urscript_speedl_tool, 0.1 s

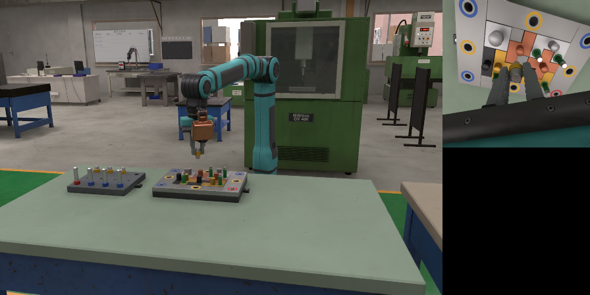R -87 347 1270, -1 100 1, 96 0 27, 21. Camera 1331, 0 26 97, 100 1 0

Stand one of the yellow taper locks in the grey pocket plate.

speedl(in_tool([-0.126, 0.187, 0.036, 0.00, 0.00, 0.00]), a=5)
rq_move(212)
